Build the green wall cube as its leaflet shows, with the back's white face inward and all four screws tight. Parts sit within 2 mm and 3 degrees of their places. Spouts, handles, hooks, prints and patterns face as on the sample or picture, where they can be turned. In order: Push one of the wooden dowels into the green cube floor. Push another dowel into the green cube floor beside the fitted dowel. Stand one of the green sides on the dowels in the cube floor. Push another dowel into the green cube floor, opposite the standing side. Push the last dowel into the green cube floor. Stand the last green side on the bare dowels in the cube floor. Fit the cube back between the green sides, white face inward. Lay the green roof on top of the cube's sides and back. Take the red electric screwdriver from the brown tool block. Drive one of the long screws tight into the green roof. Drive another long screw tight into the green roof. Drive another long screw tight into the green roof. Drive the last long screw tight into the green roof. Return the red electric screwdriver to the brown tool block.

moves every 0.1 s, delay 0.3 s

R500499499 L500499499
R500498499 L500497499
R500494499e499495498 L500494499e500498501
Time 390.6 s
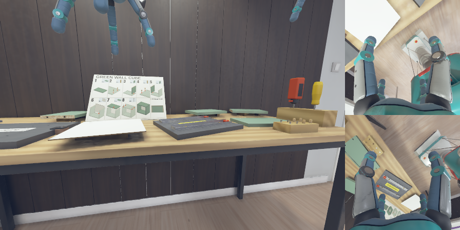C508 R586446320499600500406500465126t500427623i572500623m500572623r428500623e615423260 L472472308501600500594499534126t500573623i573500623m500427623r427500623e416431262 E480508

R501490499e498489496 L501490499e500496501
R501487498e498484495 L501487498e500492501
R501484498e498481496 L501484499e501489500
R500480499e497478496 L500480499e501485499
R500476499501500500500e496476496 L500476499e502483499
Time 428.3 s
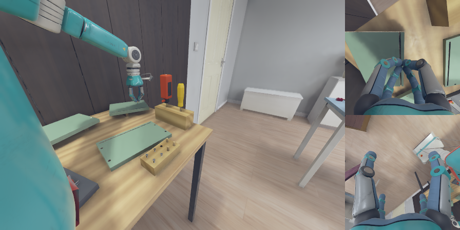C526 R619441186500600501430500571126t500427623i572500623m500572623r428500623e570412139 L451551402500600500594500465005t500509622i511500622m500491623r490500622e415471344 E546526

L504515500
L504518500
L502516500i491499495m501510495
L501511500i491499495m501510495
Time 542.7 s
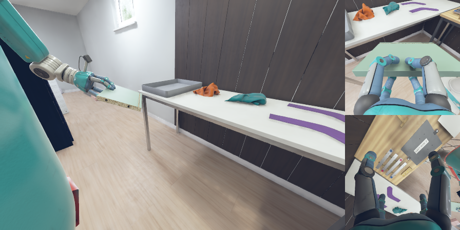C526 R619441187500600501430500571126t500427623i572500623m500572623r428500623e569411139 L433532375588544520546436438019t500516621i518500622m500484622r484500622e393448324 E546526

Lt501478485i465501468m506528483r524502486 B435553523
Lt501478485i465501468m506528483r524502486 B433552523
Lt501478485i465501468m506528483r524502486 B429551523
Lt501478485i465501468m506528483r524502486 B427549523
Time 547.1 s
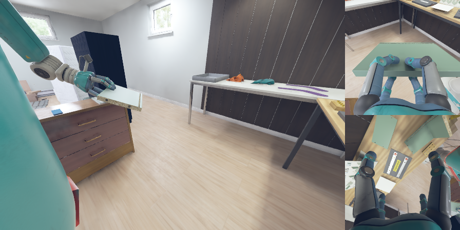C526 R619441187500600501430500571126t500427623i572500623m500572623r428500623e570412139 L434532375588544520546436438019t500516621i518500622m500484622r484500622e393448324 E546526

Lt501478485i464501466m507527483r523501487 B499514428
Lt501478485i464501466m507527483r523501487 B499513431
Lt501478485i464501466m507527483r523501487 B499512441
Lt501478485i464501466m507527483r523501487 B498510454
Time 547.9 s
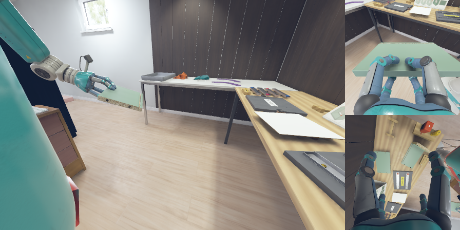C526 R619441186500600501430500571126t500427623i572500623m500572623r428500623e570412139 L434532375588544520546436438019t500516621i518500622m500484622r484500622e393448324 E546526

R499498499 L498497498t501478485i464501466m507527483r523501487
Lt501479485i464501466m507527483r523501487
Lt501479485i464501466m507527483r523501487
Lt501479485i464501466m507527483r523501487
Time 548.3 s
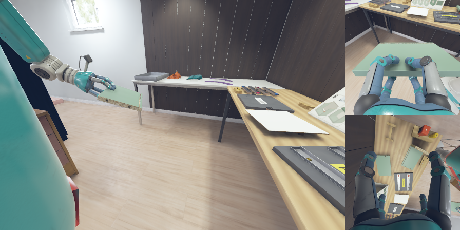C526 R619441187500600501430500571126t500427623i572500623m500572623r428500623e570412139 L434532375588544520546436438019t500516621i518500622m500484622r484500622e393448324 E546526

Lt501479485i464501466m507527483r523501487
Lt501479485i464501466m507527483r523501487
Lt501479485i464501466m507527483r523501487
Lt501479485i464501466m507527483r523501487
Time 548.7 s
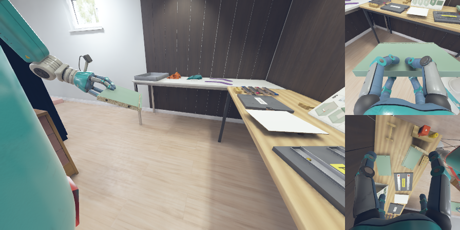C526 R619441187500600501430500571126t500427623i572500623m500572623r428500623e570411139 L434532375588544520546436438019t500516621i518500622m500484622r484500622e393448324 E546526

Lt501479485i464501466m507527483r523501487 B500500500 E495499
Lt501479485i464501466m507527483r523501487 E479499
Lt501479485i464501466m507527483r523501487 E452499
Lt501479485i464501466m507527483r523501487 E421498
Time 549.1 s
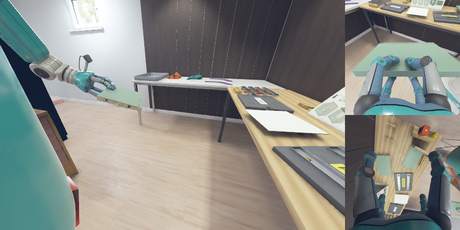C526 R619441187500600501430500571126t500427623i572500623m500572623r428500623e570412139 L434532375588544520546436438019t500516621i518500622m500484622r484500622e393448324 E546526

Lt501479485i464501466m507527483r523501487 E392497
Lt501479485i464501466m507527483r523501487 E367497
Lt501479485i464501466m507527483r523501487 E349496
L500498499t501479485i464501466m507527483r523501487 E339496
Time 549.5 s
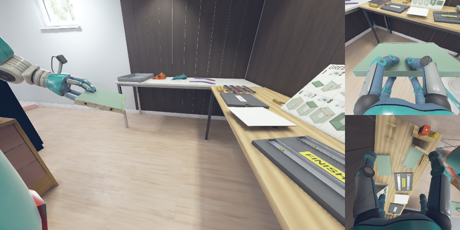C526 R624441207500600501419500559126t500427623i572500623m500572623r428500623e583412152 L411532362583544534556436446019t500516621i518500622m500484622r484500622e379448305 E536525

R500499499 Lt501479486i464501466m507527483r523501488 E338496
Lt501479486i464501466m507527483r523501488 E344497
R500499500 Lt501479485i464501466m507527483r523501487 E360497
Lt501479486i464501466m507527483r523501487 E382497
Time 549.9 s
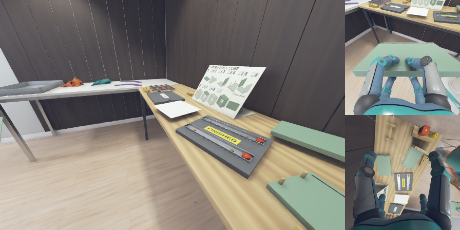C525 R613442282500600500400500502126t500427623i572500623m500572623r428500623e611412213 L350532288549544575576436488019t500516621i518500622m500484622r484500622e356448223 E502524

L500498499t501479486i464501466m507527483r523501487 E410498
Lt501479486i464501466m507527483r523501487 E443499
Lt501479486i464501466m508527483r523501487
Lt501479486i464501466m508527483r523501487
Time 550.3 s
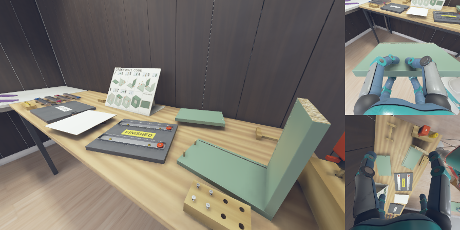C524 R559442339499600500418500443126t500427623i572500623m500572623r428500623e598412282 L343533189495544590569436535019t500516621i517500622m500484622r484500622e386449140 E466524

Lt501479486i464501466m508527483r523501487
Lt501479486i464501466m508527483r523501487
Lt501479486i464501466m508527483r523501487
Lt501479486i464501466m508527483r523501487
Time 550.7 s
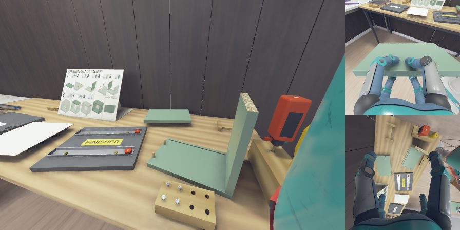C524 R537442349499600500431500428126t500427623i572500623m500572623r428500623e585412300 L354533159478544587561436547019t500516621i517500622m500484622r484500622e405449119 E454523

Lt501479486i464501466m508527483r523501487
L502495511502502505500t501479486i464501466m508527483r523501487
L503491527504506512500t501479486i464501466m508527483r523501487
L506488539504508516500t501479486m508527483r523501487
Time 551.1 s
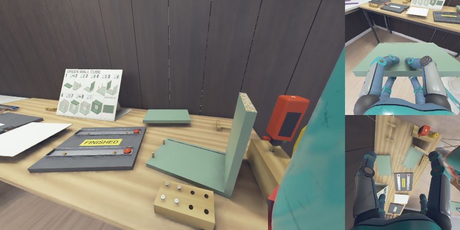C524 R536442349499600500431500428126t500427623i572500623m500572623r428500623e585412301 L354533158478544587561436548019t500516621i517500622m500484622r484500622e406449119 E454523

L509488543504508516500t501479486m508527483r523501487
L515490545504507515500t501479486m508527483r523501487
L520492547504506514500t501479486m508527483r523501487
L523492549504506513500t501479486m508527483r523501487
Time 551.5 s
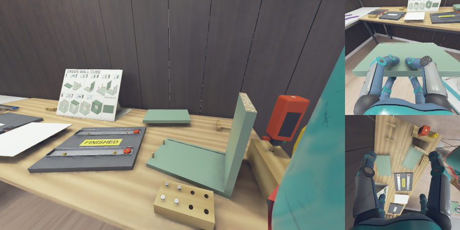C524 R536442349499600500431500428126t500427623i572500623m500572623r428500623e585412301 L355530168478538590572444541019t500516621i517500622m500484622r484500622e406448119 E454523

L525494548504507512500t501479486m508527483r523501487
L526495547504506511500t501479486m508527483r523501487
L527495547503505510500t501479486m508528483r523501487
L528495546503505510500t501479486m508528483r523501487
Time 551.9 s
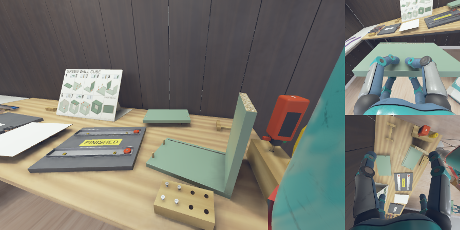C524 R536442349499600500431500428126t500427623i572500623m500572623r428500623e585412301 L363527189479529594586460531019t500516621i517500622m500484622r484500622e405449119 E454523

L529496547503506510500t501479486m508528483r523501487
L530497546503506510500t501479486m508528483r523501487
L530497545503505510500t501479486m508528483r523501487
L531497545503504510500t501479486m508528482r523501487
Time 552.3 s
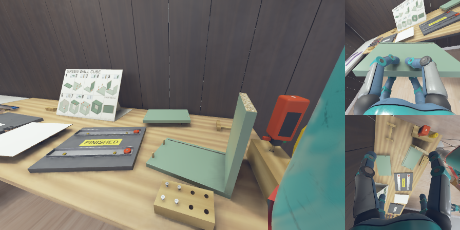C524 R536442349499600500431500428126t500427623i572500623m500572623r428500623e585412301 L374525209483522596594473523019t500516621i517500622m500484622r484500622e403456118 E454523

L532497545503505509500t501479486m508528482r523501487
L533497545503505509500t501479486m508528482r523501487e486547517
L533497545503505509500t501479486m508528482r523501487e482540529
R501499500 L534498545503505510500t501479486m508528482r523501487
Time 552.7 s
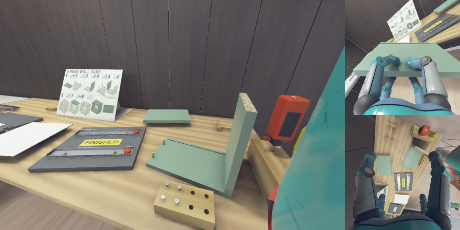C524 R536442349499600500431500428126t500427623i572500623m500572623r428500623e585412301 L385524227487517598598485516019t500516621i517500622m500484622r484500622e399473118 E454523

L534499543502504510500t502480486m508528482r523501487
L534499542502504509500t502480486m508528482r523501487e480521550
L534498542503505509500t502480486m508528482e481514558
L534498543503505510500t502480486m508528482e482507563
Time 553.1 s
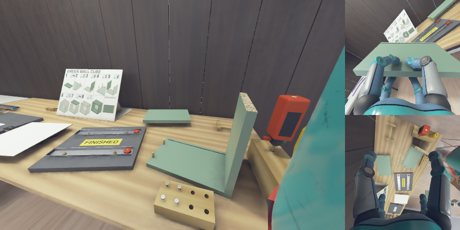C524 R536442349499600500431500428126t500427623i572500623m500572623r428500623e585412301 L401524248492511599600499508019t500516621i517500622m500484622r484500622e392491129 E454523

L534499542503504510500t502480487m508528482e485501567
L535498541503504509500t502480487m508528482e491498569
L535498541503505509500t502480487m508528482e497494570
L536498540503505510500t502480487m508529482e503488572
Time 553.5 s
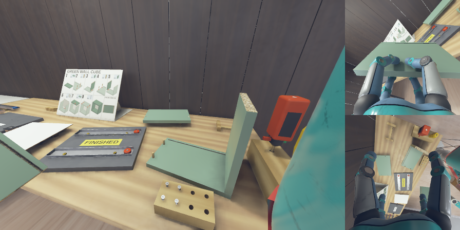C524 R536442349499600500431500428126t500427623i572500623m500572623r428500623e585412301 L415524267498507600599512502019t500516621i517500622m500484622r484500622e383498153 E454523

L537499540503504510500t502480487m508529482e509485572
L537499539503504510500t502480487m508529482e516486568
L538500539503505510500t502480487m508529481e521486563
L539500537503505511500t502480487m508529481e527487559
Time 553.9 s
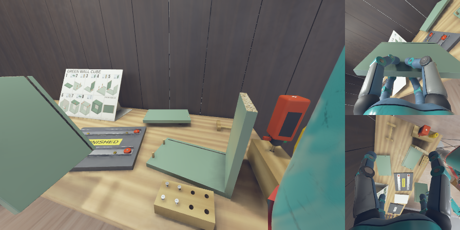C524 R536442349499600500431500428126t500427623i572500623m500572623r428500623e585412301 L431524285504504600596526496019t500516621i517500622m500484622r484500622e381495184 E454523

L540500536503506512500t502480487m508529481e531485555
L541501535503506512500t502480487m508529481e535484551
L542501533504506512500t502480487m508529481e539487546
L541501528504506512500t502480487m508529481e540487540
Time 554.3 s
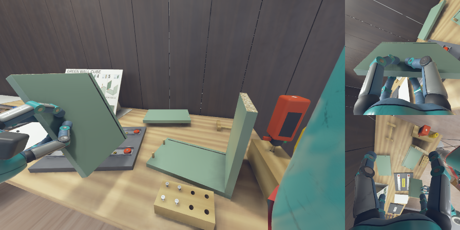C524 R536442349499600500431500428126t500427623i572500623m500572623r428500623e585412300 L445525300509501600592539491019t500516621i517500622m500483622r484500622e390489212 E454523

L538502522504506513500t502480487m508529481e538486533
L537502518504506514500t502480487m508529481e539486529
L537502516504506514500t502480487m508529481e541486526
L527501510503505509500t502480487m508529481e530491517
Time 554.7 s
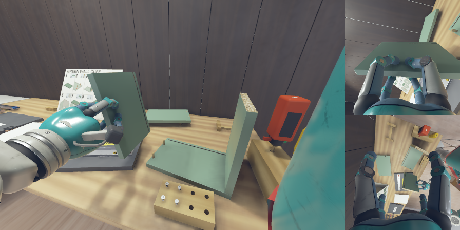C524 R536442349499600500431500428126t500427623i572500623m500572623r428500623e585412300 L465527316519499598581557485019t500516621i517500622m500483622r484500622e407483232 E454523

L511499503t502480487m508529481
L500498499501500501500t502481487m508529481
L499498499t502481487m508529481
Lt502481487m508529481
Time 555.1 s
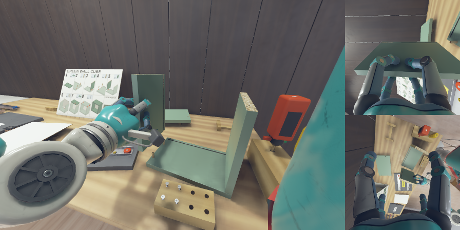C524 R536442349499600500431500428126t500427623i572500623m500572623r428500623e585412300 L480528323528499596567572481019t500516621i517500621m500483622r484500622e422477243 E454523

L504504499502501498500t502481488m508529481e505507502
L508512497505503496500t502481488m508529481e512513504
L508512496505504496500t502481488m508529481e512514504
Lt502481488m508529481e506507502
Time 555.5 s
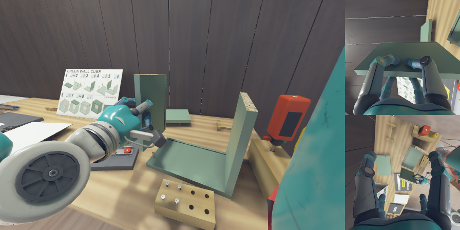C524 R536442349499600500431500428126t500427623i572500623m500572623r428500623e585412300 L480528323528499596566573481019t500516620i517500621m500483622r484500622e423477243 E454523

Lt502481488m508529481
Lt502481488m508529481
Lt502481488m508529481
Lt502481488m508530481
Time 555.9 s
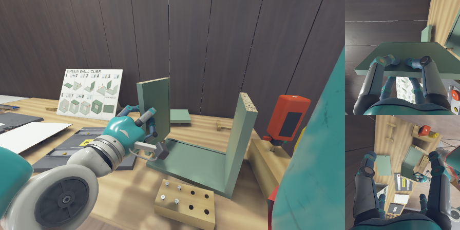C524 R536442349499600500431500428126t500427623i572500623m500572623r428500623e585412300 L483533322532493595569570482019t500516621i517500621m500483622r484500622e427481244 E454523

Lt502481488m508530481
Lt502481488m508530480
L501498499501500500500t502481488m508530480
Lt502481488m508530480
Lt502481488m508530480
Lt502481488m508530480r523499487
L500499499t502481488m508530480r523499487
L501503499501500499500t502481488m508530480r523499487
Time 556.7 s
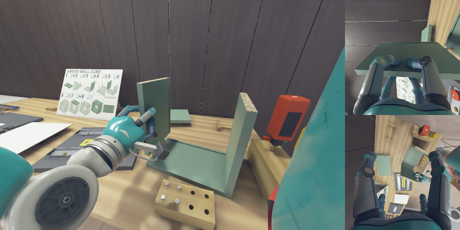C524 R536442349499600500431500428126t500427623i572500623m500572623r428500623e585412301 L483533322532493595569571482019t500516621i517500621m500483622r484500622e427481245 E454523

L501506499502500499500t502481488m508530480r523499487
L501505499t502481489i465499467m508530480r523499487
L500503500t502482489i465499467m508530480r523499487
L501503499t502481489i465499467m508530480r523499487e497508497
L501503499t502481488m508530480r523499487e497510497
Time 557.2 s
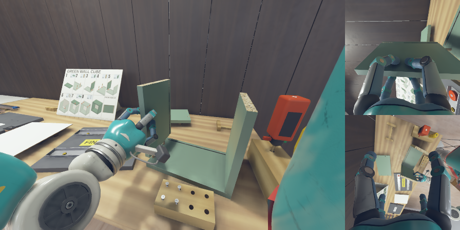C524 R536442349499600500431500428126t500427623i572500623m500572623r428500623e585412301 L483534322532492595569570483019t500516621i517500621m500483622r484500622e427483244 E454523

L500502500t502481488m508530480r523499487e498508498
L500504500t502482489i465499467m508530480r523499487
L500504500t502482489i465499467m508530480r523499487
L501504499t502482489i465499467m508530480r522499488
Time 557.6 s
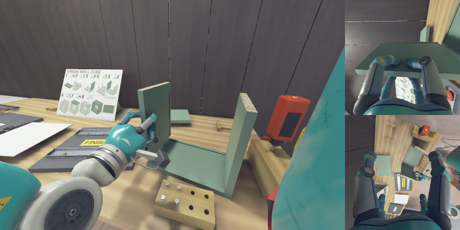C524 R536442349499600500431500428126t500427623i572500623m500572623r428500623e585412301 L483537322531491595569570483019t500516621i517500621m500483622r484500622e427486244 E454523

L501504499t502482489i465499467m508530480r522499488
Lt502482489i465499467m508530480r522499488
Lt502482489i465499467m508530480r522499488
Lt502482489i465499467m508530480r522499488
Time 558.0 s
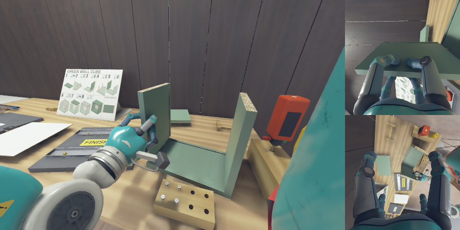C524 R536442349499600500431500428126t500427623i572500623m500572623r428500623e585412301 L483537322531491594569570484019t500516621i517500621m500483622r484500622e427488244 E454523

L500503500t502482489i465499467m508530480r522499488
L501506500t502482489i465499467m508530480r522499488
L501508499t502482489i465499467m508530480r522499488
L501510499t502482489i465499467m508530480r522499488
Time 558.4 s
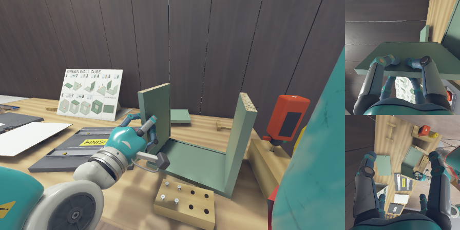C524 R536442349499600500431500428126t500427623i572500623m500572623r428500623e585412301 L483538322531491594569570484019t500516621i517500621m500483622r484500622e427488244 E454523

L501511499t502482489i465499467m508530479r522499487e500512497
L501512499t502482489i465499467m508530479r522499487e499513496
L501513499t502482489i465499467m508531479r522499487
L501514499t500480487i469500477m500533475r531500477
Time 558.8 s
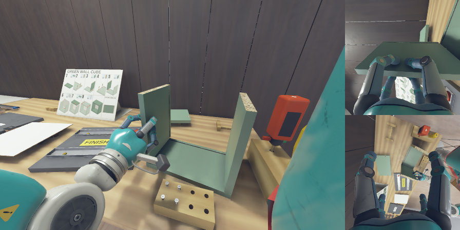C524 R536442349499600500431500428126t500427623i572500623m500572623r428500623e585412301 L483539322531490594569570485019t500516621i517500621m500483622r484500622e427490244 E454523

L501515499
L501517499
L501518499
hold
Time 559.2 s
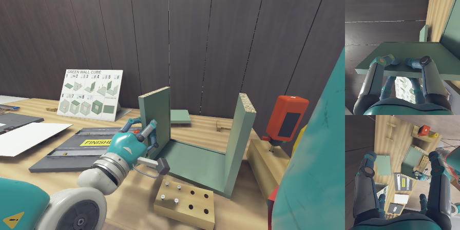C524 R536442349499600500431500428126t500427623i572500623m500572623r428500623e585413301 L483541322531489594569570485019t500516621i517500621m500483622r484500621e427493243 E454523

hold
L501514499
L501510499
L501506499
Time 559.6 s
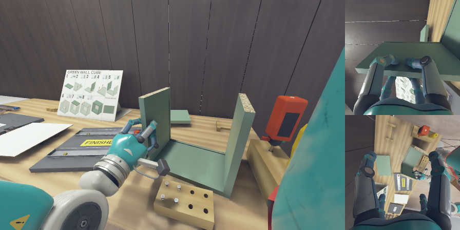C523 R536442349499600500431500428126t500427623i572500623m500572623r428500623e585413301 L483541323531487594570570487019t500516621i517500622m500483622r484500621e427494243 E454523

L501503499
L501499499
L501496499
L501495499
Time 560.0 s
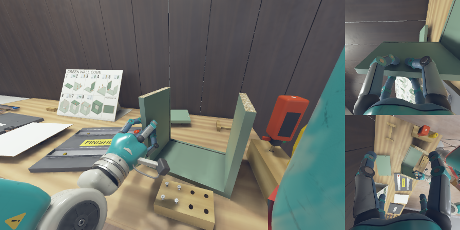C524 R536442349499600500431500428126t500427623i572500623m500572623r428500623e585412301 L483541322531489594569570485019t500516621i517500621m500483622r484500621e427493243 E454523

hold
hold
L500497500
hold
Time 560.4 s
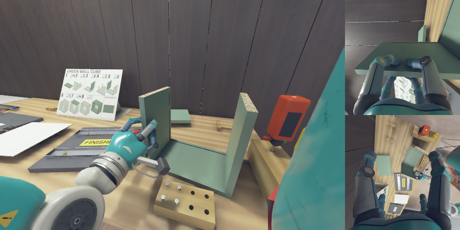C524 R536442349499600500431500428126t500427623i572500623m500572623r428500623e585412300 L483540322532491594569571483019t500516621i517500621m500483622r484500621e426491242 E454523

Lt500485491i475500485m500527483r525500484
L501498499t500495498i491500496m500510496r509500496
L501499500t500501500i501500500m500499500r499500500
L501500500t500502500i502500500m500498500r498500500
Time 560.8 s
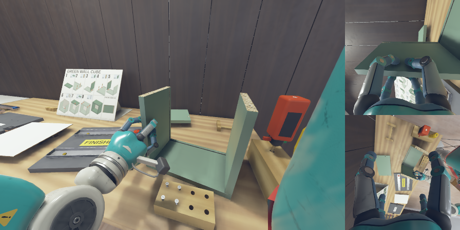C524 R536442349499600500431500428126t500427623i572500623m500572623r428500623e585412300 L483540322532491594569571483019t500516621i517500621m500483622r484500621e426491242 E454523

L501500499500500500500t500502500i503500500m500497500r497500500
Lt500503500i504500500m500497500r497500500
L500501497t500508501i508500501m500492500r492500501
L497501488t500509501m500491500r491500501
